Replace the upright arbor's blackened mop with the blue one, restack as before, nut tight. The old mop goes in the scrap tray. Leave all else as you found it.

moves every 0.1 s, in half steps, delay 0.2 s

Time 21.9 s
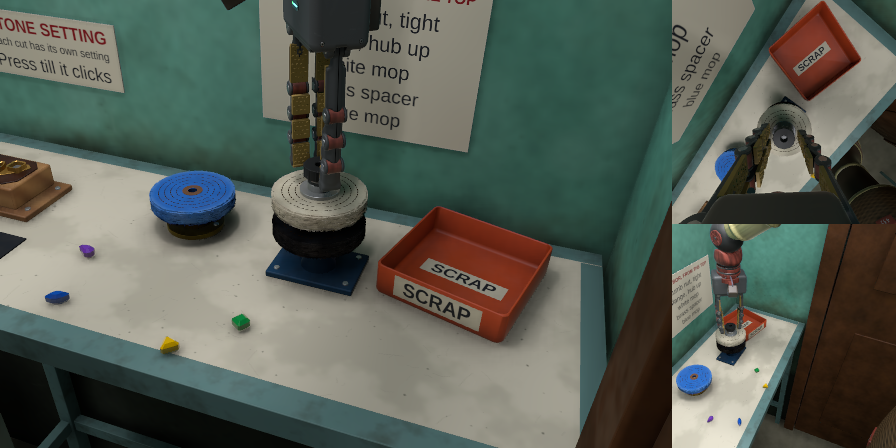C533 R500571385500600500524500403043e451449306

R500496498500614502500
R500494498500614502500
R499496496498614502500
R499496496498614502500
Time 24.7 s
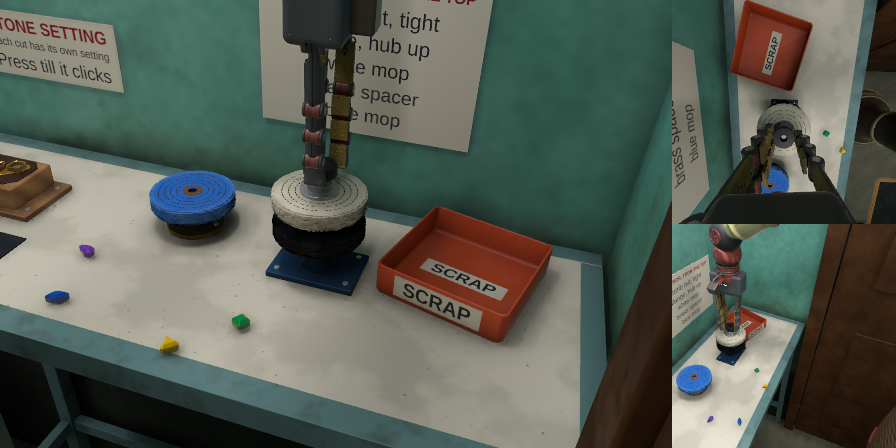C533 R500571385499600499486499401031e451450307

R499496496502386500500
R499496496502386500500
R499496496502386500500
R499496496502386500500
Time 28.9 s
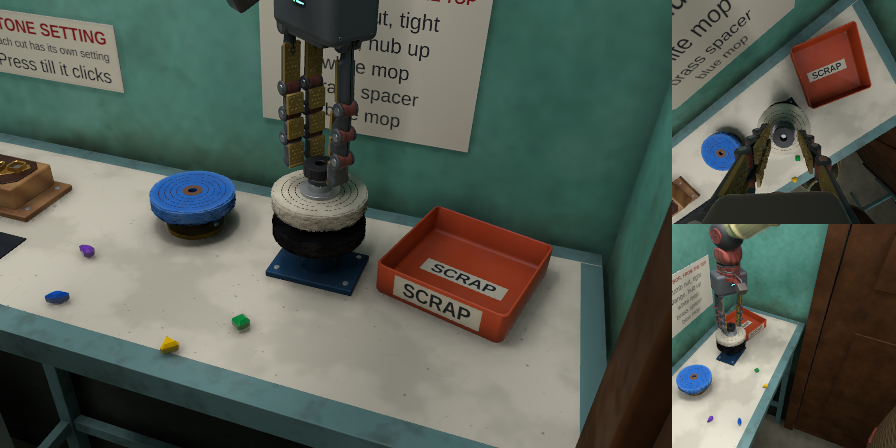C533 R499571385500600500552500415043e451449306

R501496496500614500500
R501496496500614500500
R500496498500614502500
R500496498500614502500
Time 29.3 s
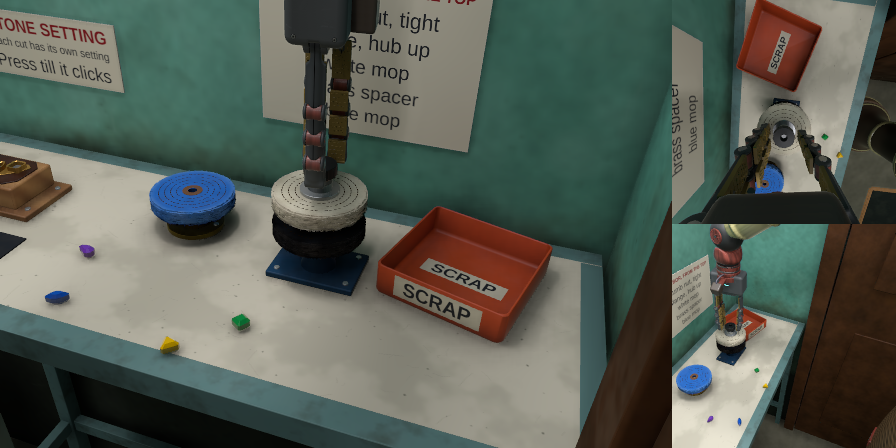C533 R499571385500600500475500403043e451449306

R499496496500614502500
R499496496500614502500
R499496496500614502500
R502496498500610500479
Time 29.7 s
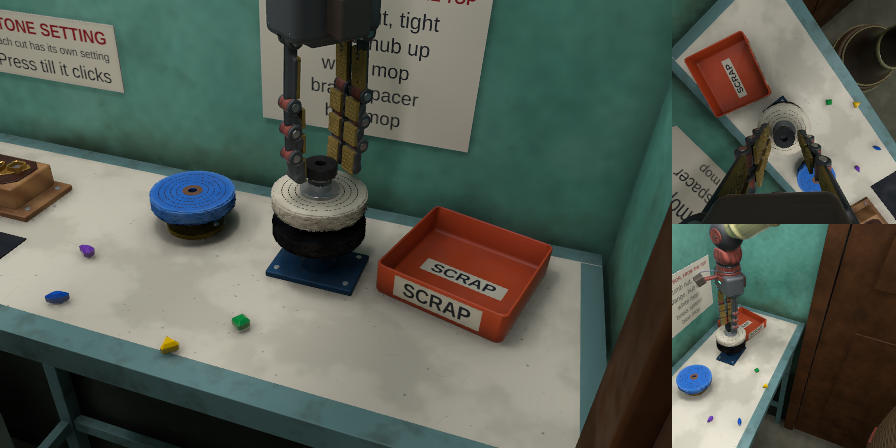C533 R499571385500600500413500451043e451449306

R502496498500588500500
R500496498500562500500
R499498496500532500500
hold
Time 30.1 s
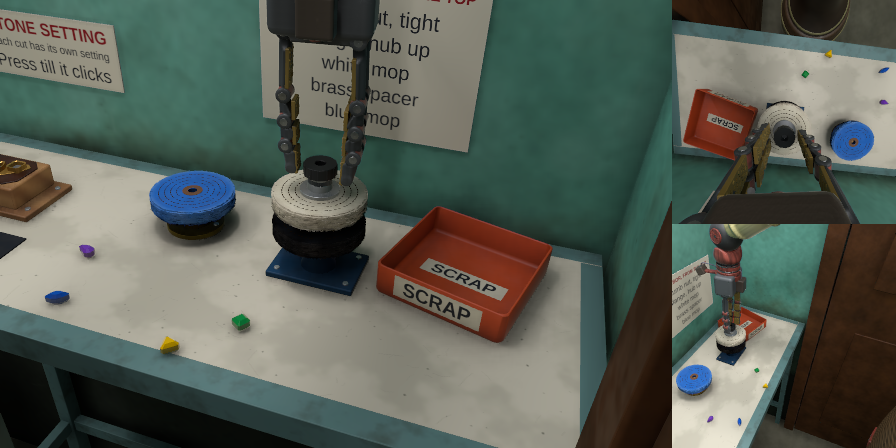C533 R500571385500600500402500522043e451449306

hold
hold
hold
hold
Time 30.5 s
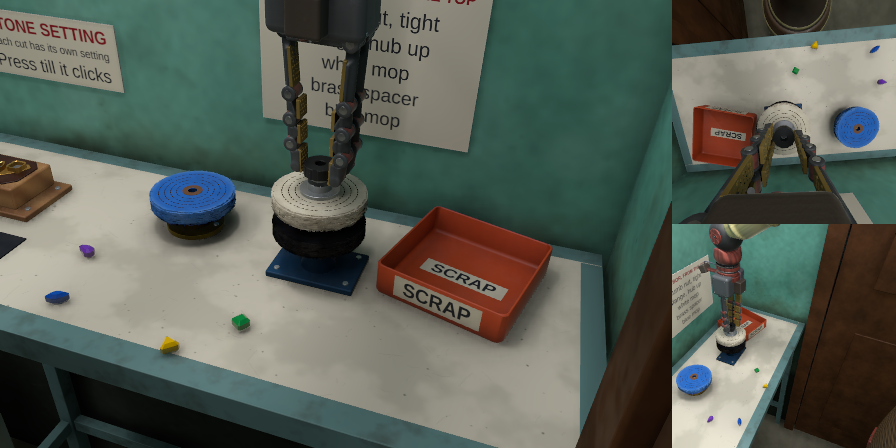C533 R499571385500600500407500536032e451449306

R499496496500456500500
R499496496500412500500
R499496496500388500500
R499496496502386500500
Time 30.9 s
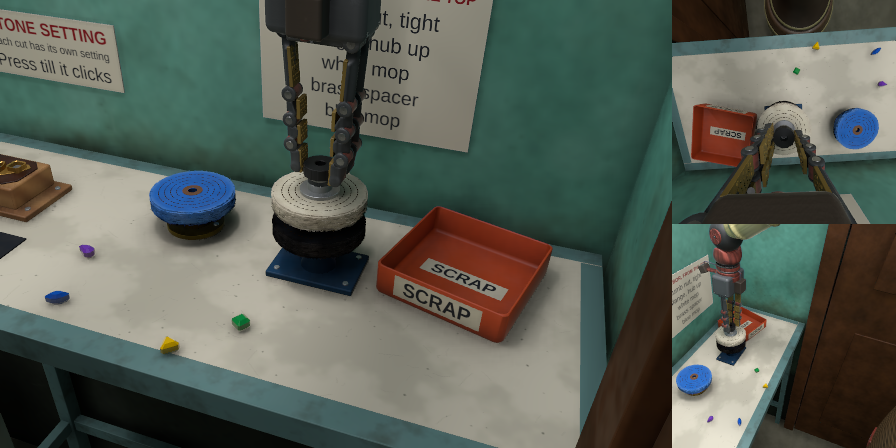C533 R499571385500600500404500526032e451449306

R499496496502386500500
R499496496500386498500
R499496496502386498500
R499496496502384498500
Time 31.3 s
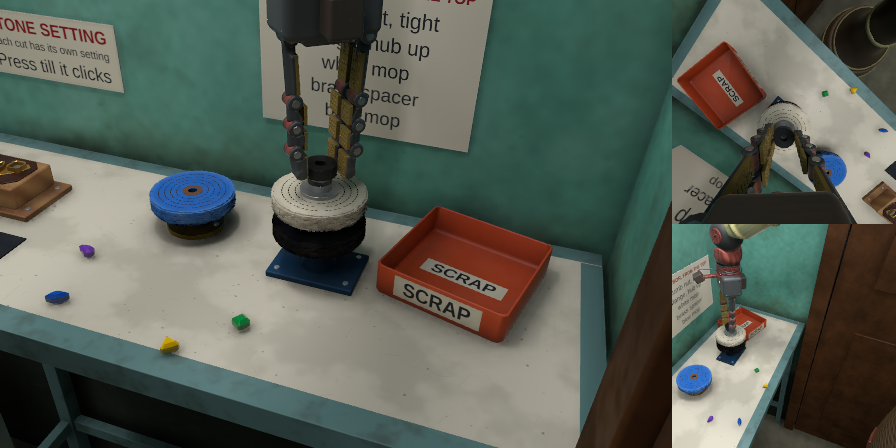C533 R499571385500600500413500450031e451449306

R499496496502384498500
R499496496502386498500
R499496496502386498500
R499496496502386498500
